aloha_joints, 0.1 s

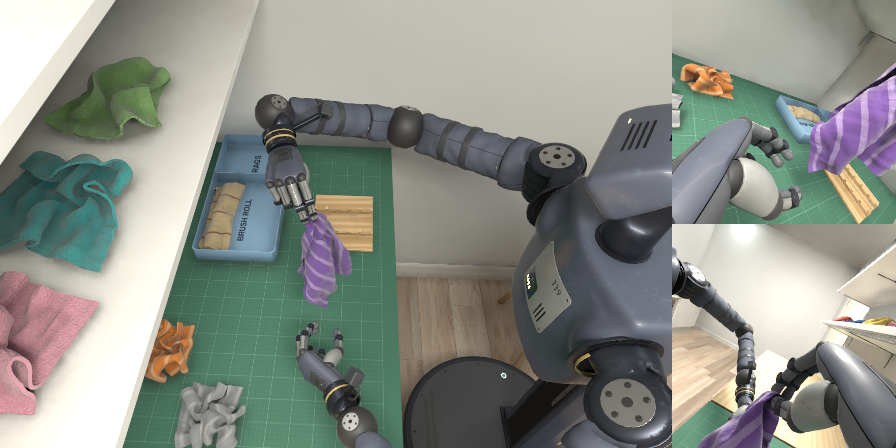R joints 80 36 -56 66 143 -91 -56, 538 -127 1154, -31 53 -79, -7 81 58, 0, tips 16 40 123, 23 55 124, 6 56 124, -10 43 56, -22 42 51. L joints 57 46 -88 104 -10 1 151, 504 -8 914, -17 -93 -31, -98 18 0, 30, tips 15 -25 125, 24 -70 125, 6 -70 125, -10 -41 66, -22 -39 60. Torso joints 679. Base. Camera 463 447 1840, 3 -63 -78, -100 -4 0
[0.998, 0.805, -1.529, 1.814, -0.171, 0.016, 2.627, 0.31, 0.015, -0.025, 0.125, 0.024, -0.070, 0.125, 0.006, -0.070, 0.125, -0.010, -0.041, 0.066, -0.022, -0.039, 0.060, 1.389, 0.636, -0.980, 1.145, 2.487, -1.588, -0.972, 0.00, 0.016, 0.040, 0.123, 0.023, 0.055, 0.124, 0.006, 0.056, 0.124, -0.010, 0.043, 0.056, -0.022, 0.042, 0.051, 0.679, 0.000, 0.000, 0.000]

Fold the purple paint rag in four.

[0.999, 0.805, -1.529, 1.814, -0.171, 0.016, 2.627, 0.31, 0.015, -0.024, 0.125, 0.024, -0.070, 0.125, 0.006, -0.070, 0.125, -0.010, -0.041, 0.066, -0.021, -0.039, 0.059, 1.388, 0.637, -0.979, 1.143, 2.487, -1.589, -0.974, 0.00, 0.015, 0.047, 0.121, 0.023, 0.052, 0.123, 0.006, 0.053, 0.123, -0.011, 0.042, 0.056, -0.021, 0.042, 0.051, 0.679, 0.000, 0.000, 0.000]
